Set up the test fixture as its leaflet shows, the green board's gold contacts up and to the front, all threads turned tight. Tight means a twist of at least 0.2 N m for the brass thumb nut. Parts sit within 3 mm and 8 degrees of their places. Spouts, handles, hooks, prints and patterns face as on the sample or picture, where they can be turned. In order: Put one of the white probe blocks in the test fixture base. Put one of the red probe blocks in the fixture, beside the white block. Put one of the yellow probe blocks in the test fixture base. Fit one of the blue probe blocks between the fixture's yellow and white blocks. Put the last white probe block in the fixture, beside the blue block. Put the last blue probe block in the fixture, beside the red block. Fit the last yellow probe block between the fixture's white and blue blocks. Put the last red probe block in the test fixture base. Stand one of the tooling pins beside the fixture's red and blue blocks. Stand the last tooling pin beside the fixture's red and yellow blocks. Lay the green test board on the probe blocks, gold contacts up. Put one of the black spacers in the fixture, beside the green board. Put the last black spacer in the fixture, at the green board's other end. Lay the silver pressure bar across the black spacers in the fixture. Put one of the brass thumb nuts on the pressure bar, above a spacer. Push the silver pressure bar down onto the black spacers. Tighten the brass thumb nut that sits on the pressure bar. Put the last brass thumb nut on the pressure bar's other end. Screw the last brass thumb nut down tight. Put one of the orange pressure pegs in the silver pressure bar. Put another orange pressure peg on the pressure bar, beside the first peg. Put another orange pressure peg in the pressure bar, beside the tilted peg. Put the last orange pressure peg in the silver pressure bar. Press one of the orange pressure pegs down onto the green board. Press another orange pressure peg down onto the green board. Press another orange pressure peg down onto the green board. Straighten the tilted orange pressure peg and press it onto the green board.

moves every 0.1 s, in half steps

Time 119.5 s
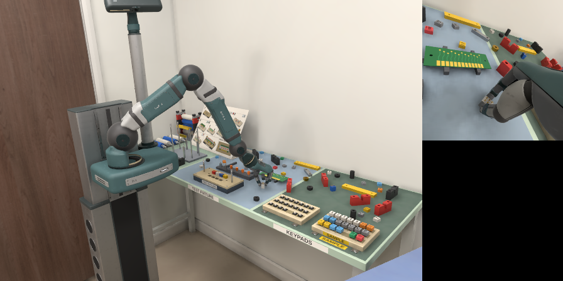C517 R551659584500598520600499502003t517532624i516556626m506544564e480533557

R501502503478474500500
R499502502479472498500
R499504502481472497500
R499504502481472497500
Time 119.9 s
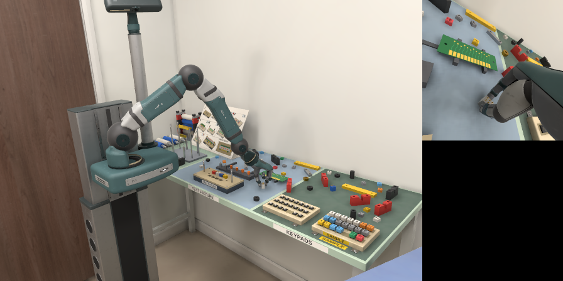C517 R551659583500600505598499522003t517532624i516556626m506544564e479532558

R499504502481472497500
R499504502480472494500
R499504502481472492500
R499506502481472492500
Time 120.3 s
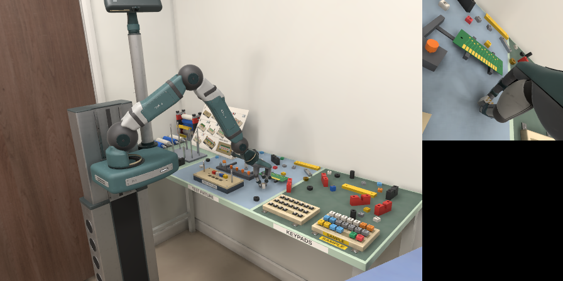C517 R551660583505599491591500542003t517532624i516556626m506544564e479532559

R497506501482472491500
R497506501482472491500
R497506501482472488500
R497506501482472488500
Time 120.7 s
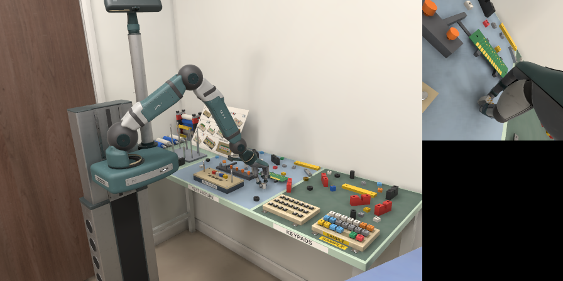C517 R551660583514597481582500557003t517532624i516556626m506544564e479533560

R497504501484476487500
R497492501489484491500
R497474501t498510497m500501499
R488450504500500500500
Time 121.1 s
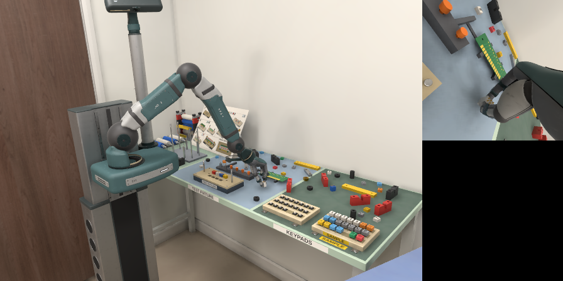C517 R551657583523594475574500567003t516532624i516556626m506545563e477531560

R470436509503502502500
R447436518505500503500
R428444525507500504500
R419458532507498507500
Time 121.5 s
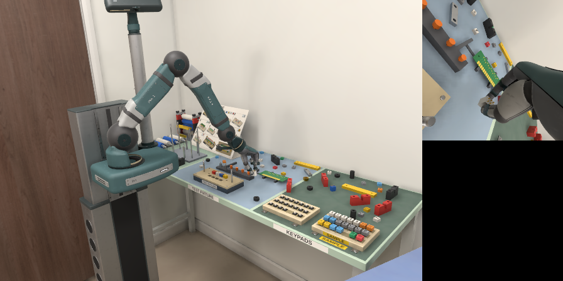C517 R539643587520596479574499567003t514533624i516556626m506545563e467519559

R414472539507498507500t503510497
R410488541507496507500
R407496542507496507500
R406500533507496507500
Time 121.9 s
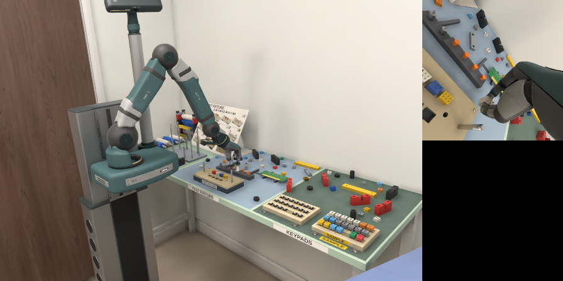C517 R519641596516598485572499569003t515532624i516556626m506545563e457512561

R404502525508498510500
R407502520506498509500
R418504515507498507500
R443512510504498505500
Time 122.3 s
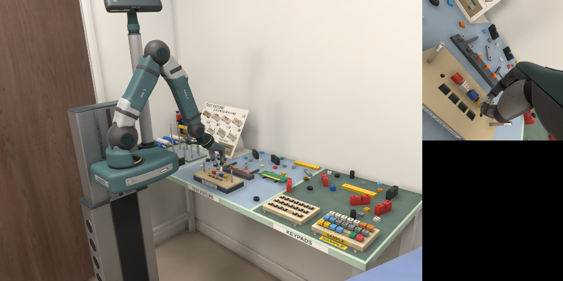C517 R503641599512599489571499570003t515532624i516556626m506545563e449508562

R469520506
R488516504501500503500
hold
hold
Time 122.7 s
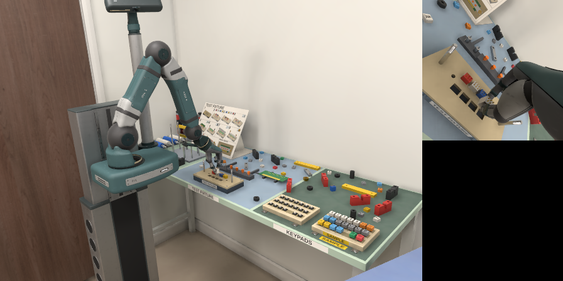C517 R499644599510599490571500570003t515532624i516556626m506545563e450509564

hold
R500508500504502498500
R500516500506502494500
R498526499506502494500
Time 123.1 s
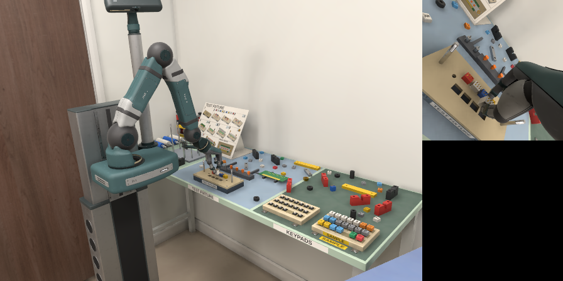C517 R499646600512599493572496569003t515532624i516556626m506545563e451510565

R498532499506502494500
R498530499504502498500
R500522500
R500516500
